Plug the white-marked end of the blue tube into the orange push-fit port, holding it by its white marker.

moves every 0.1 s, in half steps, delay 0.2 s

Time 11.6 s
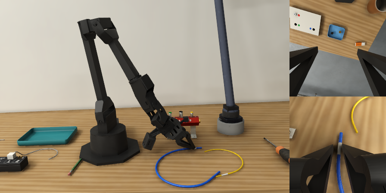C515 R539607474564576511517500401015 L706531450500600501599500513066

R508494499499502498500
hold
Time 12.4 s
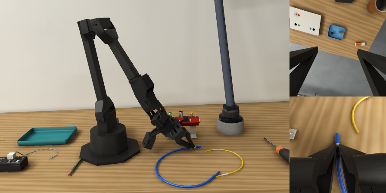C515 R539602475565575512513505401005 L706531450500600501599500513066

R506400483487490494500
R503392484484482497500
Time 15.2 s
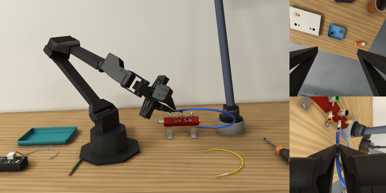C515 R524578484569563535550423541005 L706531450500600501599500513066

hold
R503504501
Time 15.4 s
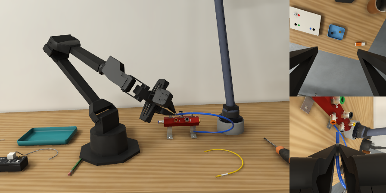C515 R524581485569563536550423540005 L706531450500600501599500513066

hold
hold
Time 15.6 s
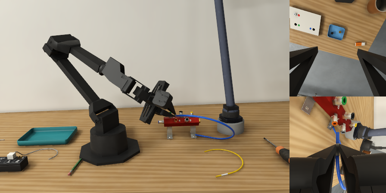C515 R524581485569563536550423540005 L706531450500600501599500513066

hold
hold
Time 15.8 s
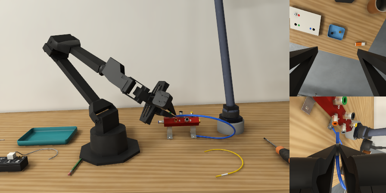C515 R524581485569563535550423540005 L706531450500600501599500513066

hold
R504500505493500486500
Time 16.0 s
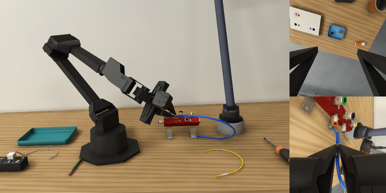C515 R524581485569563535550423540005 L706531450500600501599500513066

R505502509486502473500
R509504512481502465500
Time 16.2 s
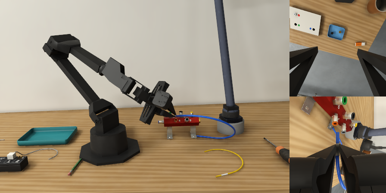C515 R524581485570562535549423540005 L706531450500600501599500513066

R509506514482502464500
R507512514
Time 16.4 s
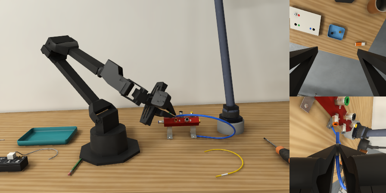C515 R525582486575557532541421545005 L706531450500600501599500513066

R505516513498504490500
R503514509
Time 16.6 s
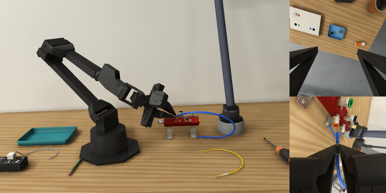C515 R525583488580552530534420550005 L706531450500600501599500513066

R502510506503504501500
R503504501
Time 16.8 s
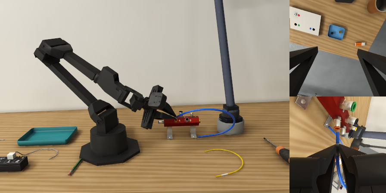C515 R526585489581551529534419548005 L706531450500600501599500513066

hold
hold
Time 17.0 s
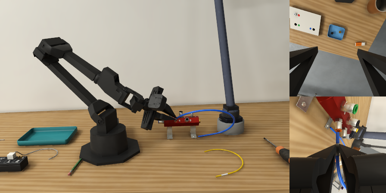C515 R526585489581551529534419548005 L706531450500600501599500513066

hold
hold
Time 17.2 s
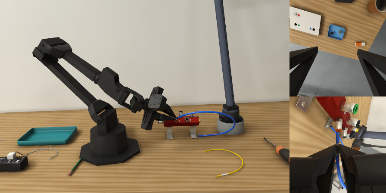C515 R526585489581551529535419548005 L706531450500600501599500513066

hold
hold
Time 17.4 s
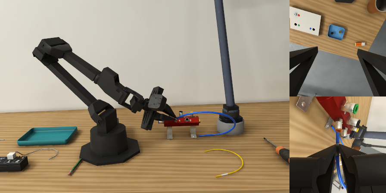C515 R526585489581551529535419548005 L706531450500600501599500513066

hold
hold
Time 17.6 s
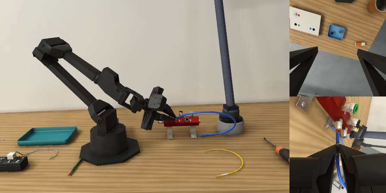C515 R526585489581551529535419548005 L706531450500600501599500513066

hold
hold
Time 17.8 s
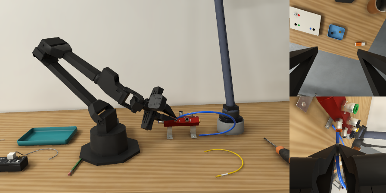C515 R526585489581551529535419548005 L706531450500600501599500513066

hold
R505498502499500498500
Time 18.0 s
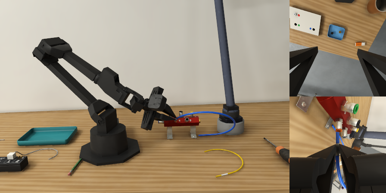C515 R526585489581551529535419548005 L706531450500600501599500513066

R508498504
R506500504497502499500
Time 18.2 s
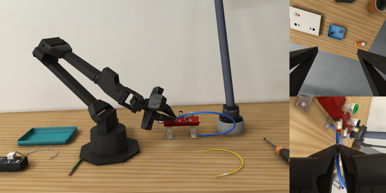C515 R526585489581551528535419548005 L706531450500600501599500513066

R505502502
R503500503
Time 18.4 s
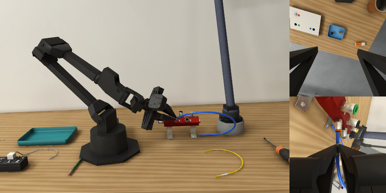C515 R526585489581551528534419548005 L706531450500600501599500513066

R505498502499500498500
R507490502499500496500
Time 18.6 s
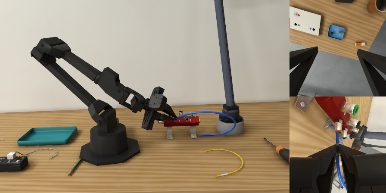C515 R526585489581551527535420548005 L706531450500600501599500513066

R509484501498500494500
R505486502500500496500
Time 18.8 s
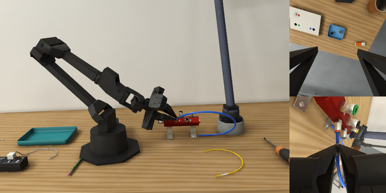C515 R527585490582551527534420548005 L706531450500600501599500513066

R499492503
R496500501502498499500
